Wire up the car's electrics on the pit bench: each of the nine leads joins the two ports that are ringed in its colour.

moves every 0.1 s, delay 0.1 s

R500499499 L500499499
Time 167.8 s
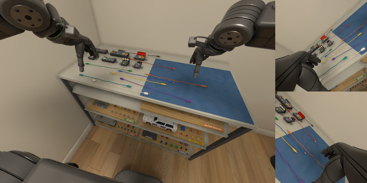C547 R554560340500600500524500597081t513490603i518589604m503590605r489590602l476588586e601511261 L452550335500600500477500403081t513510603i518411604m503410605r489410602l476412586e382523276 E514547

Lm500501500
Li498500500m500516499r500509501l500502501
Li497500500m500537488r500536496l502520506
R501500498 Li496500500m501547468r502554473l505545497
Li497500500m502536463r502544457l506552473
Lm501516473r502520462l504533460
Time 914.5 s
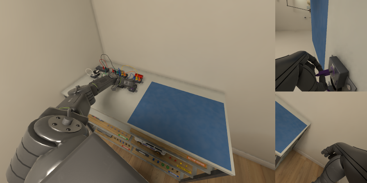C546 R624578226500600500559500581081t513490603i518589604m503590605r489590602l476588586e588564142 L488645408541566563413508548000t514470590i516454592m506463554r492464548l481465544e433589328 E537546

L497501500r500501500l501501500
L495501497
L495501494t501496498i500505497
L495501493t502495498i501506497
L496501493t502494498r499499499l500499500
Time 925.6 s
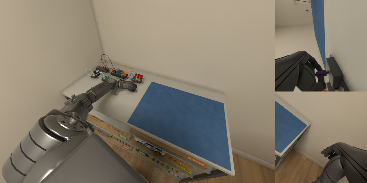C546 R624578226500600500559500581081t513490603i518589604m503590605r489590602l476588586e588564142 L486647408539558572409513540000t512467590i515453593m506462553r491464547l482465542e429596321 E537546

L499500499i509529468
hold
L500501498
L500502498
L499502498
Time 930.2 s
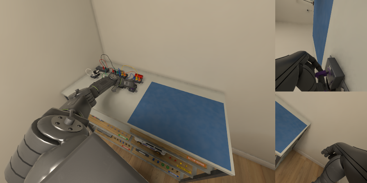C546 R624578226500600500559500581081t513490603i518589604m503590605r489590602l476588586e588564142 L487647408534572560408512538000t511469590i516454593m506462553r491464547l482465542e433592326 E537546

Lt502490495i502512492
hold
L500500500
L500500500502500499500
L499500499505500498500
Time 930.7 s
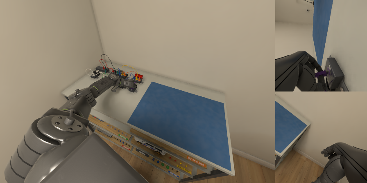C546 R624578226500600500559500581081t513490603i518589604m503590605r489590602l476588586e588564142 L487647409535571561408512538000t511469590i515455593m506462553r491464547l482465542e433592326 E537546

L498500498507500496500
L498501498509500496500t502488494i503514491
L498500498509500495500i503513491
L498500498509500496500t502490495i503512492
L498501498507500497500t503489495i503513492
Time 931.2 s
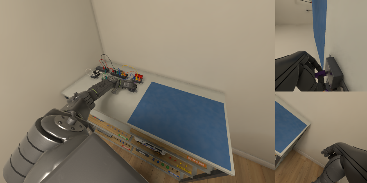C546 R624578226500600500559500581081t513490603i518589604m503590605r489590602l476588586e588564142 L486647408538562568409513539000t510469590i516455593m506462553r491464547l482465542e431595323 E537546

Lt503487493i503514490
Lt504485492i504516488
Lt504483490i504518486
Lt504482489i504519485
Lt505480487i505521483
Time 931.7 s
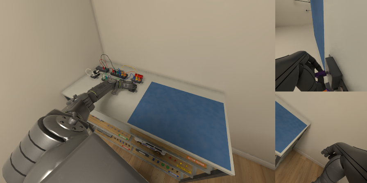C546 R624578226500600500559500581081t513490603i518589604m503590605r489590602l476588586e588564142 L486647408539559571409513540000t510468590i516455593m506462553r491464547l482465542e430596322 E537546

L498500499499500499500
L498500499498499497500
L498501499498498496500t506481488
L497501499498497495500
L497502498498497496500
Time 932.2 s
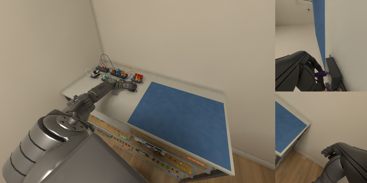C546 R624578226500600500559500581081t513490603i518589604m503590605r489590602l476588586e588564142 L486647408540559570409518537000t509468590i516455593m506462553r491464547l482465542e431597322 E537546

hold
L497502497499498499500
L496502497
hold
hold
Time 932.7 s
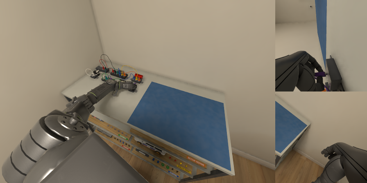C546 R624578226500600500559500581081t513490603i518589604m503590605r489590602l476588586e587564142 L486648408539559571408520535000t508468590i516455592m506462553r491464547l482465542e430598321 E537546

L496502498
hold
hold
hold
L497501500t508485490i504518486
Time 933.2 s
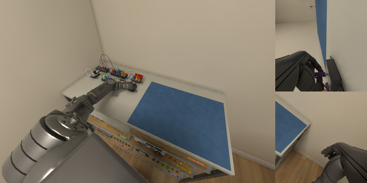C546 R624578226500600500559500581081t513490603i518589604m503590605r489590602l476588586e587564142 L486647407539559571408520535000t507467590i516455592m506462553r491464547l482465542e429598320 E537546

L498500500t507487492i503516488
L500499501498501502500t507488494i503515490
L500499501495501504500t507489494i503513491
L500498502492501506500t506490495
L500498502489502506500i502512492
